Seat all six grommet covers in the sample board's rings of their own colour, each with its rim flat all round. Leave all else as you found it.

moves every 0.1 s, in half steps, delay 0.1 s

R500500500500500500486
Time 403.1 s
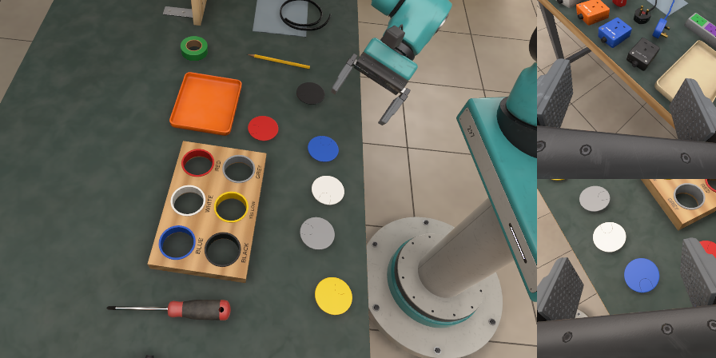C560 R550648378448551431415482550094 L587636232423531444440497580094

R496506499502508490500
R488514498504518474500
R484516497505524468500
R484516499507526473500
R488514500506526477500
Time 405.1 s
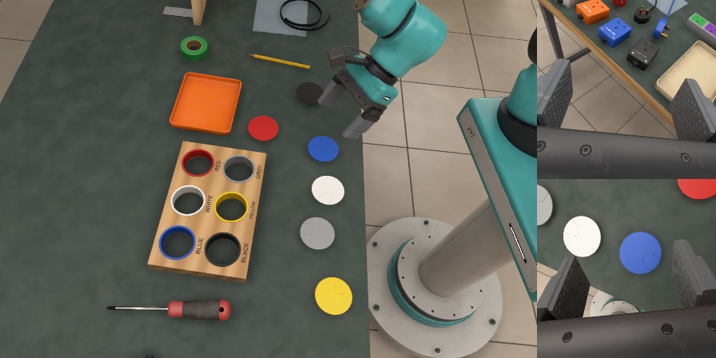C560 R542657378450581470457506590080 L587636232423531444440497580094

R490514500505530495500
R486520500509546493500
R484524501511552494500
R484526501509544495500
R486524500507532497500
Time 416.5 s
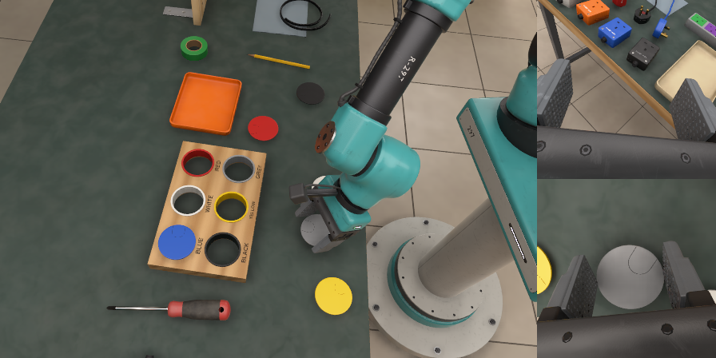C560 R531676329456588482461500592064 L587636232423531444440497580094

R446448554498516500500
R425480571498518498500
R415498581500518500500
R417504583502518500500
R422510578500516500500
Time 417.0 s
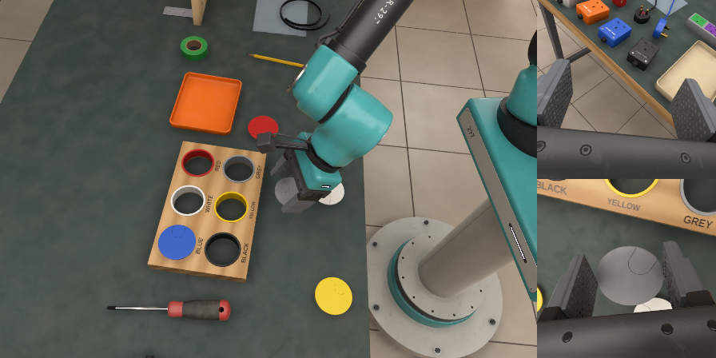C560 R516665344455588488475500597064 L587636232423531444440497580094

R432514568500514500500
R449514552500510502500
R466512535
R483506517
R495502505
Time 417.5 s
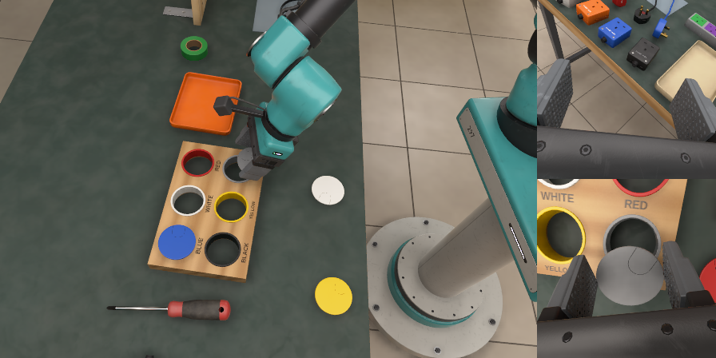C560 R500668361454588493486501599064 L587636232423531444440497580094

hold
hold
R490506496502502490500
R481512495503502482500
R475516494503500480500
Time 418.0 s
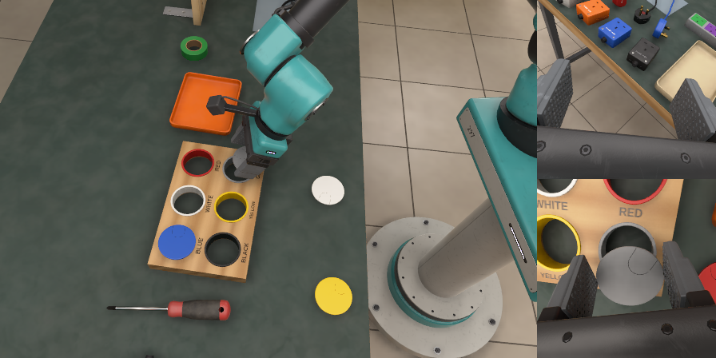C560 R498669361458590494487500599064 L587636232423531444440497580094

R477514494503500482500
R483516495502500486500
R490516498
R496514499500500498500
R500512500
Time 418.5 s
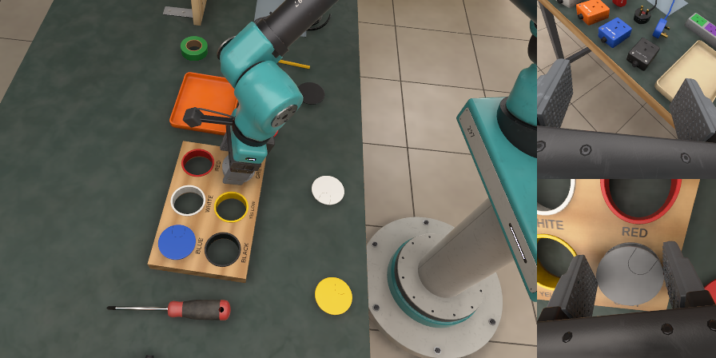C560 R493674360469595496487500599064 L587636232423531444440497580094

R500508500
hold
hold
hold
R500500500500500500510
hold
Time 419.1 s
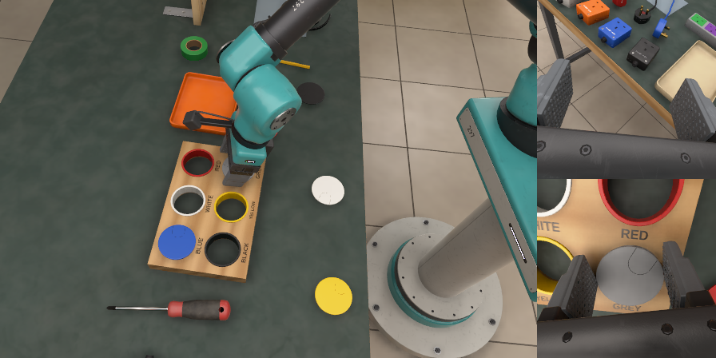C560 R493675360469595496487500599064 L587636232423531444440497580094

hold
hold
hold
hold
R508474503500502502500
R518452513499504504506
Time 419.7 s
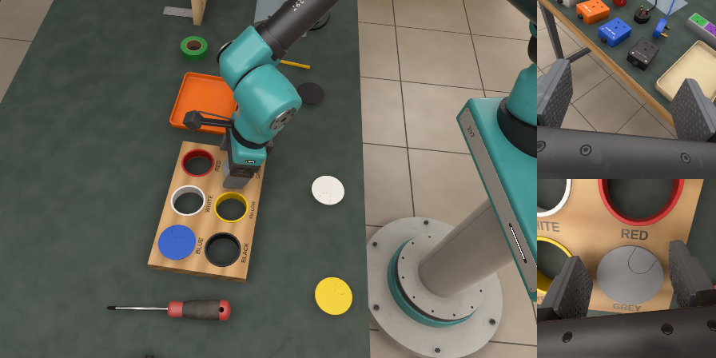C560 R493675360469595496487500599074 L587636232423531444440497580094

R527448547498508512500
R530460586499514518500
R531486607499516520500
R529512608499514518500
R524524585500510514500
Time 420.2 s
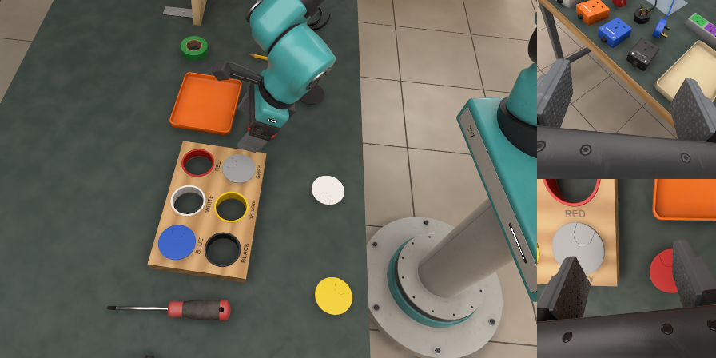C560 R501666379456590499497500600080 L587636232423531444440497580094

R519522556501506508500
R508512526
hold
R500500498500500500500
hold
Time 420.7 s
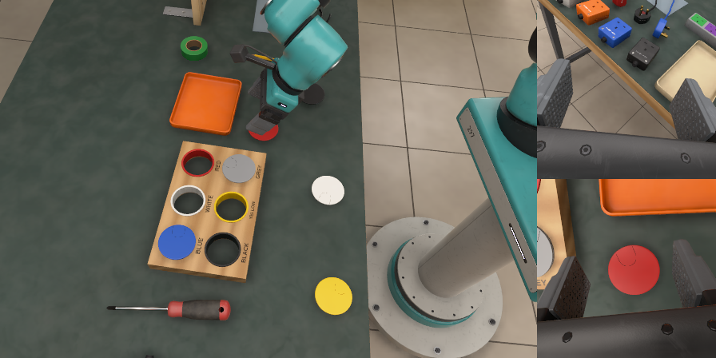C560 R504669390451587500501500600080 L587636232423531444440497580094

hold
R502518502
R506536503
R504544503
R502538500
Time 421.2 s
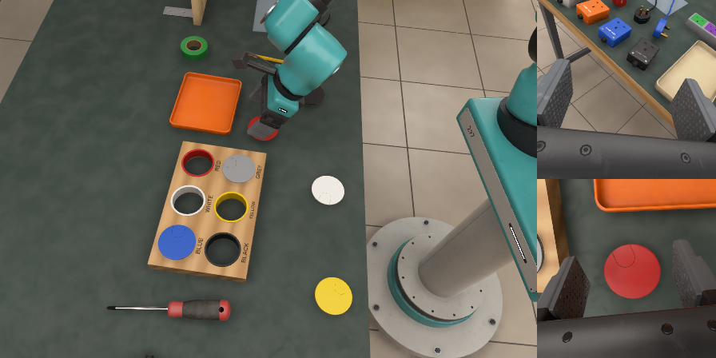C560 R505674390451587500501500600080 L587636232423531444440497580094

R502532500
R502520500
R500510500
hold
hold
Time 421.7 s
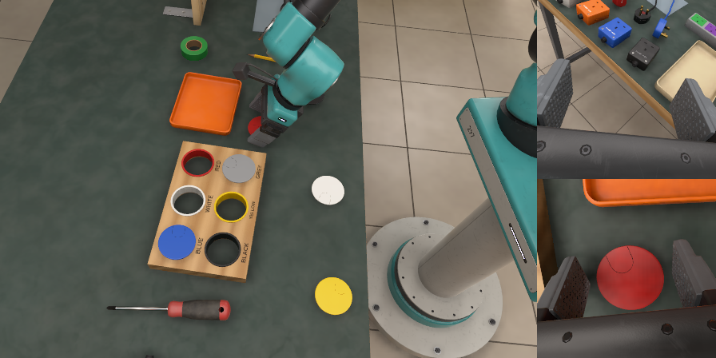C560 R505680390451587500501500600080 L587636232423531444440497580094

R500500500500500500474
hold
hold
hold
hold
hold
